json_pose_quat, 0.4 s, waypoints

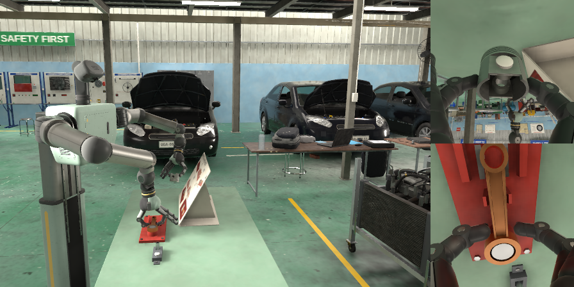R 454 -78 36, 10 5 -99, 90 43 11, 27, tips 0 -23 129, 23 102 129, 0 21 131, -23 102 129. L 295 480 103, 11 -60 -79, 99 6 9, 51, tips 0 36 137, 23 -86 142, 0 -33 138, -23 -78 145. Base. Camera 1170 -1341 684, -31 93 -19, 95 32 0
{"right": {"position": [0.454, -0.078, 0.036], "rotation": [0.026, 0.534, 0.844, 0.048], "gripper": 0.027, "thumb": [0.000, -0.023, 0.129], "index": [0.023, 0.102, 0.129], "middle": [0.000, 0.021, 0.131], "ring": [-0.023, 0.102, 0.129]}, "left": {"position": [0.295, 0.480, 0.103], "rotation": [0.264, 0.660, 0.678, -0.187], "gripper": 0.051, "thumb": [0.000, 0.036, 0.137], "index": [0.023, -0.086, 0.142], "middle": [0.000, -0.033, 0.138], "ring": [-0.023, -0.078, 0.145]}, "base": [0.000, 0.000, 0.000]}

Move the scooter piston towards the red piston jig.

{"right": {"position": [0.455, -0.078, 0.035], "gripper": 0.026, "index": [0.023, 0.103, 0.129], "middle": [0.000, 0.022, 0.131], "ring": [-0.023, 0.103, 0.129]}, "left": {"position": [0.276, 0.324, 0.090], "rotation": [0.211, 0.707, 0.657, -0.154], "gripper": 0.036, "thumb": [0.000, 0.016, 0.131], "middle": [0.000, -0.003, 0.126]}}
